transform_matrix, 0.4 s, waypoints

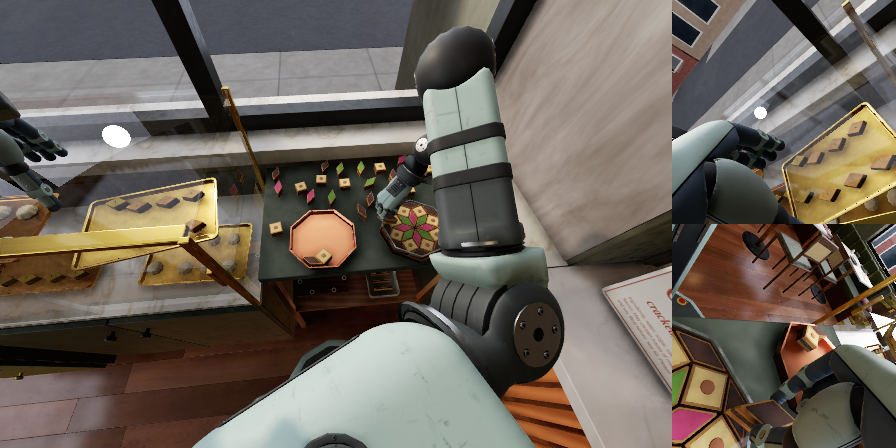R 362 -344 61, 1 -1 -100, -10 99 -1, 11, tips 13 21 105, 13 53 105, 5 37 58, -9 35 51. L 471 165 393, 0 0 -100, -100 0 0, 81, tips 13 10 103, 18 -89 104, 3 -89 105, -11 -90 102. Base. Head -30 58. Camera 114 -36 615, 46 -26 -85, -50 -87 0
right matrix: -0.995 -0.104 0.007 0.362 -0.104 0.994 -0.010 -0.344 -0.006 -0.010 -1.000 0.061; gripper: 0.011; thumb: 0.013 0.021 0.105; index: 0.013 0.053 0.105; middle: 0.005 0.037 0.058; ring: -0.009 0.035 0.051
left matrix: 0.000 -1.000 -0.002 0.471 -1.000 0.000 0.002 0.165 -0.002 0.002 -1.000 0.393; gripper: 0.081; thumb: 0.013 0.010 0.103; index: 0.018 -0.089 0.104; middle: 0.003 -0.089 0.105; ring: -0.011 -0.090 0.102
base: 0.000 0.000 0.000
head: -0.522 1.014

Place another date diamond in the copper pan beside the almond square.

right matrix: -0.853 -0.521 0.010 0.348 -0.521 0.853 -0.005 -0.247 -0.006 -0.009 -1.000 0.062; gripper: 0.000; thumb: 0.013 0.025 0.104; index: 0.013 0.049 0.104; ring: -0.009 0.035 0.050
left matrix: 0.000 -1.000 -0.002 0.471 -1.000 0.000 0.001 0.166 -0.001 0.002 -1.000 0.393
